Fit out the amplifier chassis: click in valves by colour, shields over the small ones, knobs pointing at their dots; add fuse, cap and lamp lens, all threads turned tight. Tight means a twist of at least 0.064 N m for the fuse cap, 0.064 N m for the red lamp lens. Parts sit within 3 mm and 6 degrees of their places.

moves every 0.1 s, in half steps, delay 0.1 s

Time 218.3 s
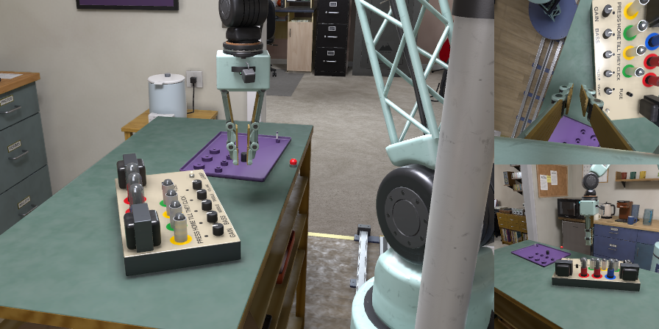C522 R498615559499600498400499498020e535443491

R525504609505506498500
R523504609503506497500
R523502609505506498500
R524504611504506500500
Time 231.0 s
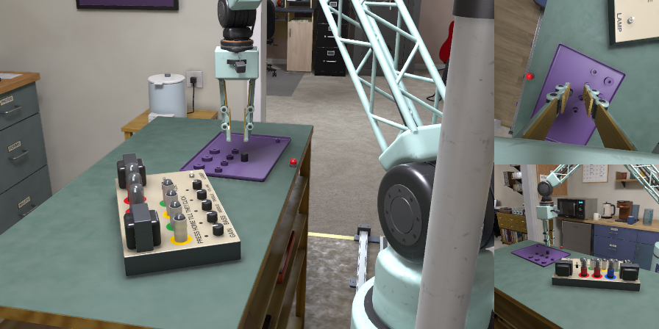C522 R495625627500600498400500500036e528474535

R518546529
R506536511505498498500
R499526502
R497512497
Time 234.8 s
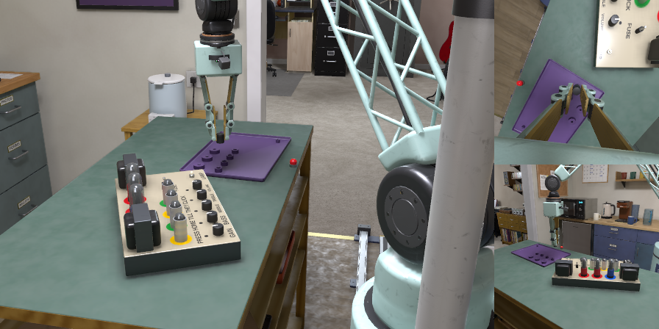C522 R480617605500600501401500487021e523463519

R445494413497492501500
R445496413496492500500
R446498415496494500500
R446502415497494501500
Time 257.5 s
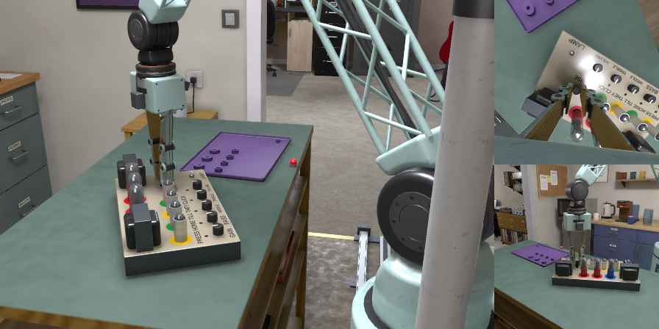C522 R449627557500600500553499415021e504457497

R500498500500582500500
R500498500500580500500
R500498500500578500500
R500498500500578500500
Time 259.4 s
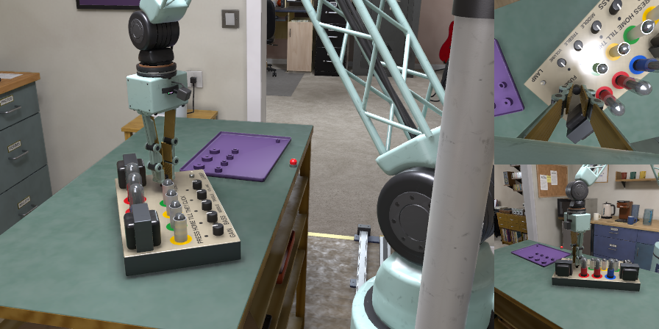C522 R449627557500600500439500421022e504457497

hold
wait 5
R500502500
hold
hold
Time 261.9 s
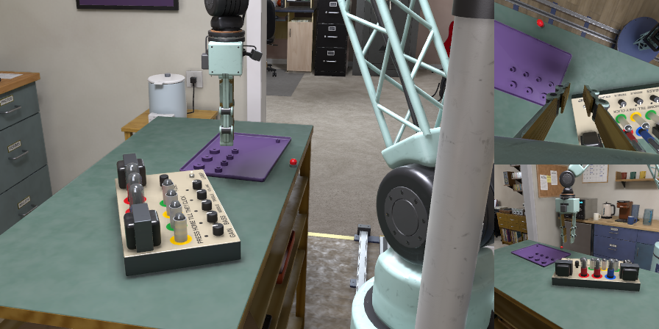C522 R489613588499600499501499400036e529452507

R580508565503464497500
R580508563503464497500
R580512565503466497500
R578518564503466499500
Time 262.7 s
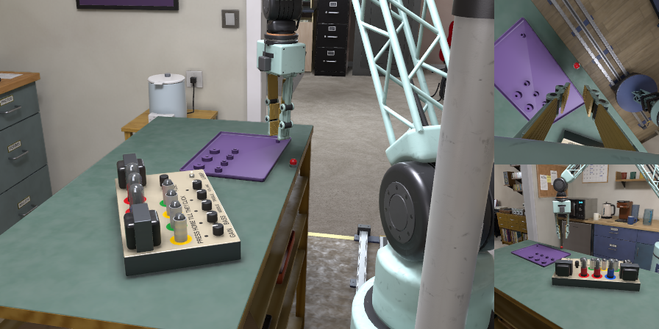C522 R524620616499600499554499416036e545461525

R551562540503468497500
R529560525503474497500
R513552512503482497500
R502538501503490497500
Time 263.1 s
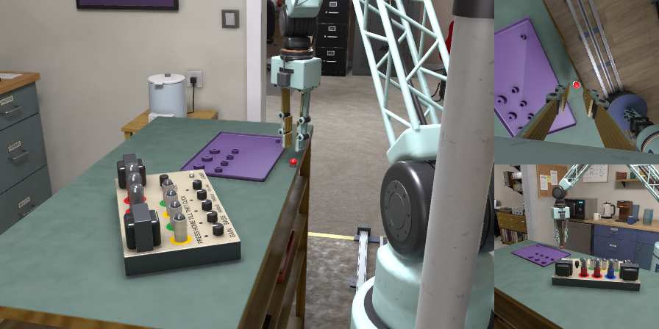C522 R534632624499600498571499430036e550469536

R498524499
R496510498
R498504499
hold
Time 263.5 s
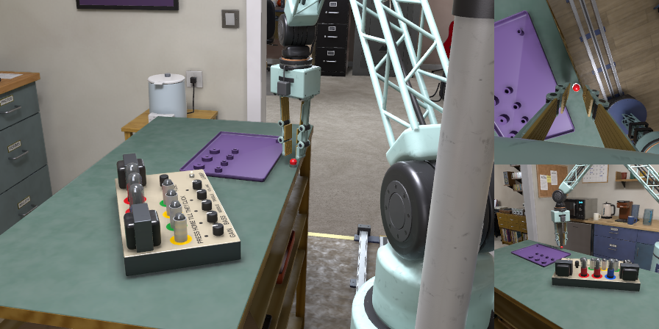C522 R534636623500600500573499432036e549472538

hold
hold
R500510500
R500518500
R500528500
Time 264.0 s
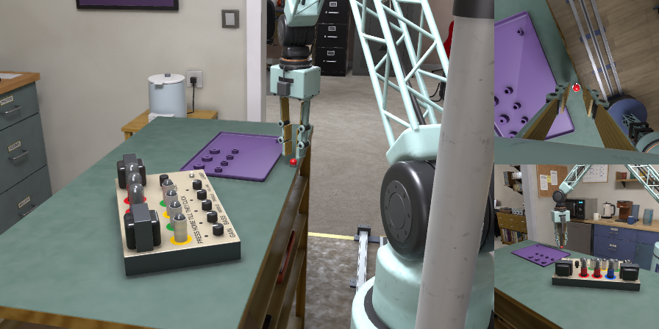C522 R534637623501600500573499432036e549472539

R500530500
R500524500
R500512500
hold
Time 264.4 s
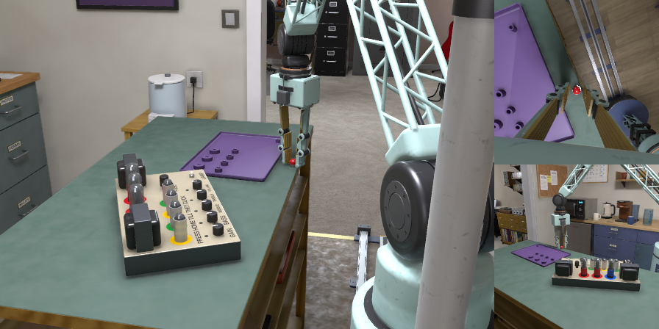C522 R534643623501600499573499432036e548475541

hold
hold
R500500500500500500481
hold
hold
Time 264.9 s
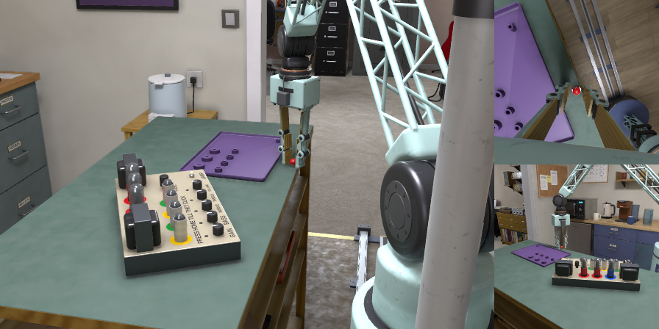C522 R534643623501600500573499432036e548475542

hold
hold
hold
R500500500500500500495
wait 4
R500488500500496500500
R500472500500492500500
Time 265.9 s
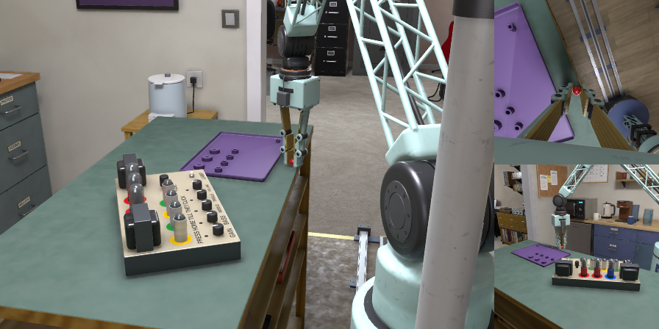C522 R534643623501600500573499432021e548475542

R496454498500486500500
R490444494499480502500
R471438480500472500500
R453442468500468500500
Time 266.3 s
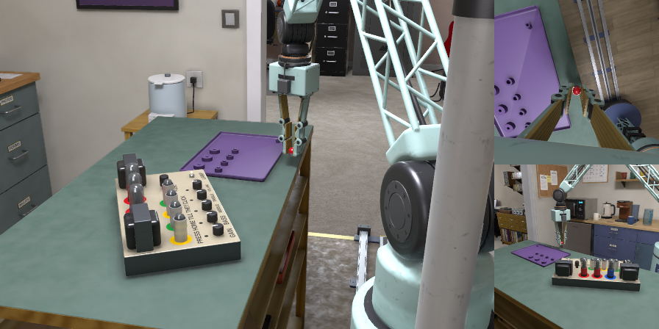C522 R532633622500600500581500442021e549470537

R436454455498466499500
R430470450498464499500
R426480448497464501500
R426484448497466501500
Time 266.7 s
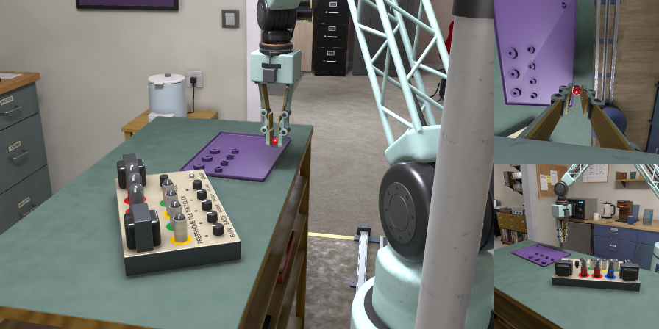C522 R518624613501600501594500466021e543463526

R424490448497466501500
R424492448497464501500
R425494446497464501500
R425496446497466503500
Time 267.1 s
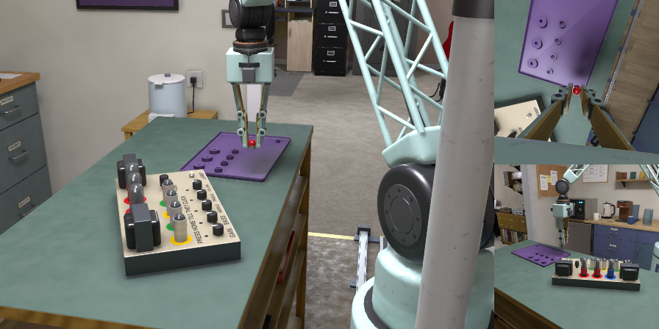C522 R501621601501600501600499492021e534459519

R422498447497466503500
R422498447497464501500
R424502448497464501500
R424502448498466504500
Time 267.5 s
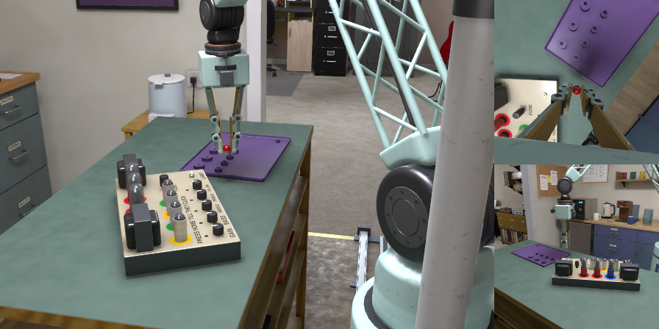C522 R484621590502600501598498520021e525457512

R426504448498466504500
R431506453499468502500
R444512462497474501500
R461514473497482503500
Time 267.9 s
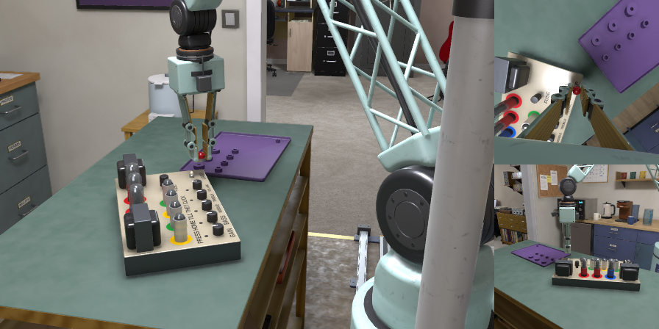C522 R468622579502600501590498544021e516457506

R478516485498490504500
R492516493
R498510499499500502500
hold
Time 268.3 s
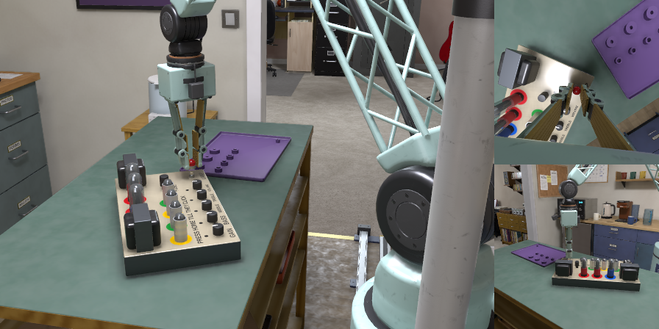C522 R464625576500600501587499550021e513458506

R500500500
hold
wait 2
R500506500
R501512498
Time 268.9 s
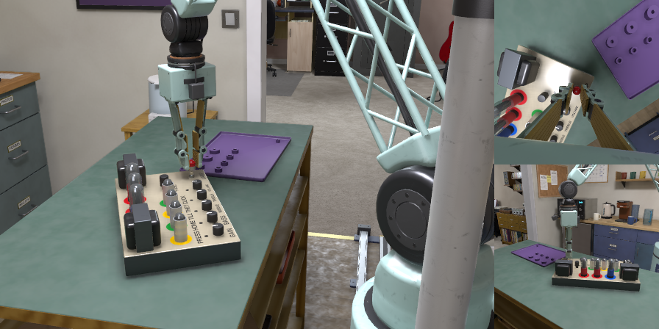C522 R464625576500600500587500549021e513458507

R500514500
R500512500
R500514500
R500514500
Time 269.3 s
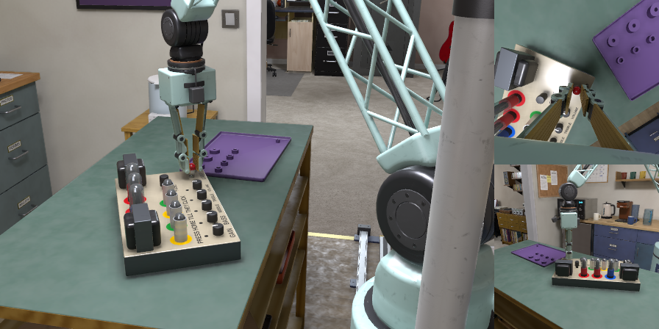C522 R464628576500600500587500549021e512460508

R500512500
R500510500
hold
hold
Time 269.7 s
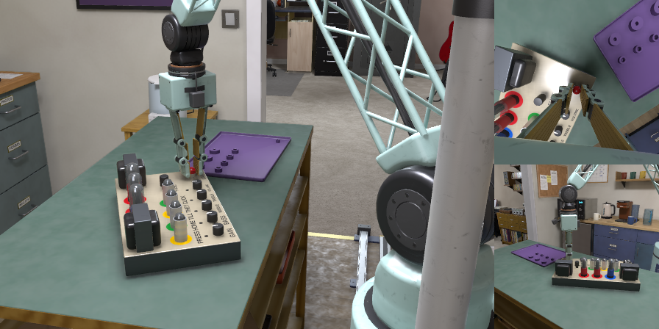C522 R464631576500600500587500549021e511461509

R500504500500534500500
R500504500500568500500
R498504499500582500500
R498504499500582500500
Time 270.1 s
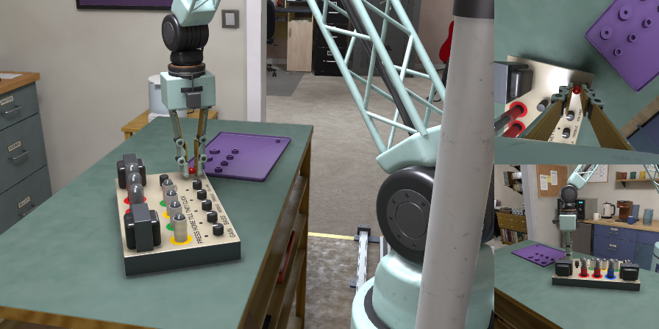C522 R464631576500600500597500526021e511460509

R500504500499582502500
R499504502499582502500
R499504502500582500500
R499504502500582500500
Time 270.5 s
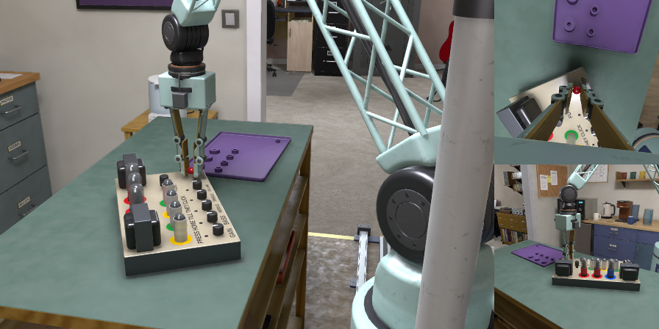C522 R464631576500600500594500465021e511461509

R499504502500582500500
R499504502499582502500
R500504500500582500500
R500504500502582501500
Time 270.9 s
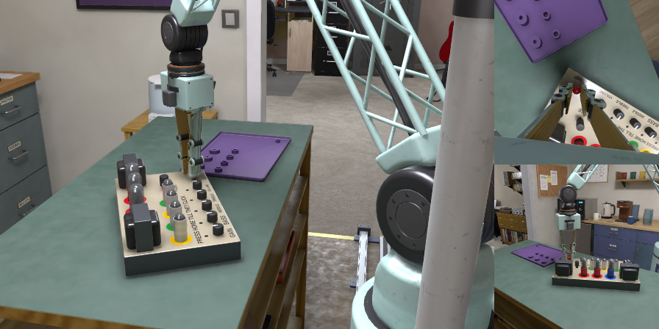C522 R464631576500600500561500421021e511461509

R499504502500582500500
R499504502499582502500
R499504502499582502500
R500504500502582501500
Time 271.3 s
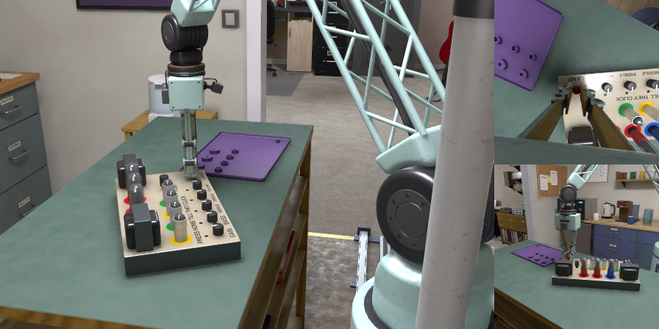C522 R464631576500600500496500400021e511461509

R500504500500582500500
R500502500500582500500
R500502500500560500500
R500502500500526500500
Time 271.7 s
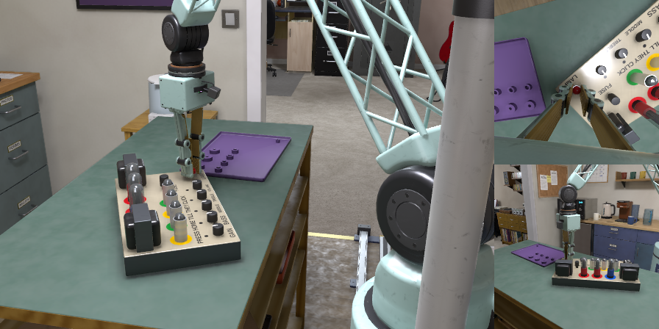C522 R464631576500600500438500421021e511461509

hold
hold
R500502500500500500510
R500502500500500500508
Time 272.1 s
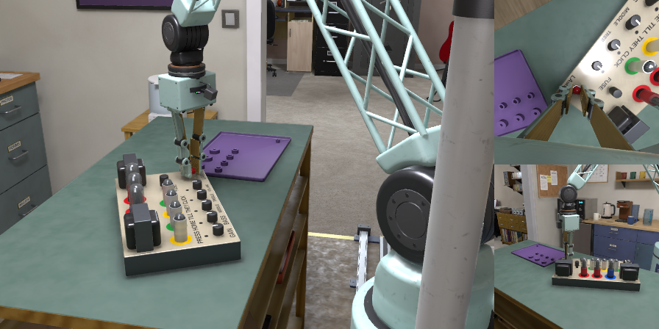C522 R464631576500600500430500429021e511461509

hold
hold
R500500500500492500500
R500500500500462500500
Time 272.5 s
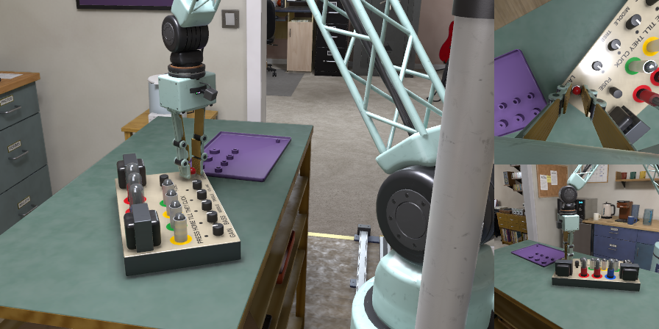C522 R464631576500600500430500429029e511461509

R500500500500434500500
R500500500500422500500
R498500499500422500500
R498500499500422500500
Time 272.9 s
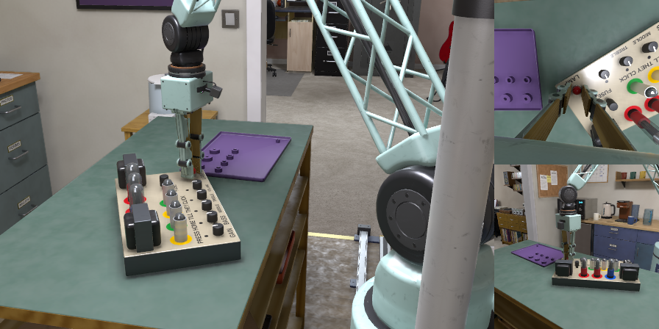C522 R464631576500600500465500406029e511461509

R500500500500422500500
R501500498500422500500
R501500498501422498500
R500500500501422498500
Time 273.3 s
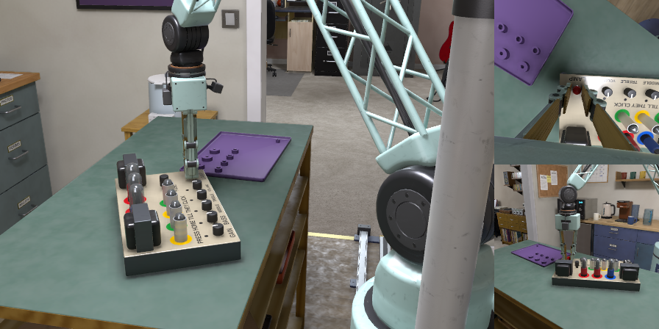C522 R464631576499600500525500403029e511461509

R500500500500420500500
R502500501500420500500
R500500500500422500500
R500500500500422500500
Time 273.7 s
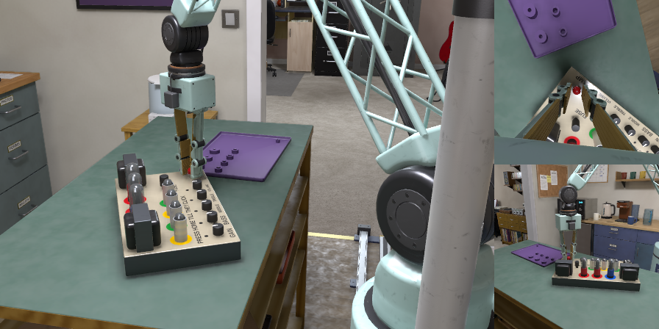C522 R464631576500600500576500435029e511461509

R501500498500422500500
R501500498500422500500
R500500500501422498500
R502500501501422498500
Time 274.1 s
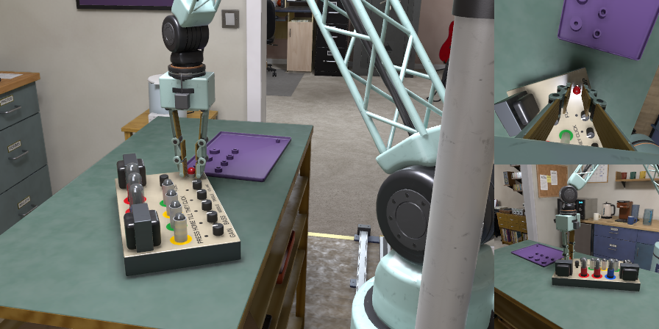C522 R464631576500600500600500490029e511461509

R500500500500422500500
R502500501500422500500
R502500501500422500500
R500500500500420500500
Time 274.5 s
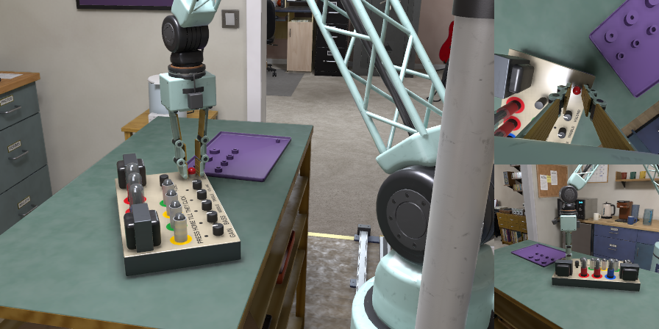C522 R464631576500600501588500548029e511461509

R500500500500420500500
R500500500500422500500
R500500500501422498500
R499500502501422498500
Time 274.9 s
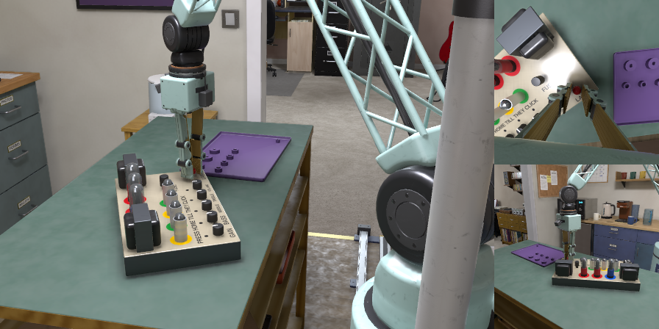C522 R464631576500600500544500590029e511461509

R499500502500424500500
R502500501500446500500
R500500500500478500500
hold
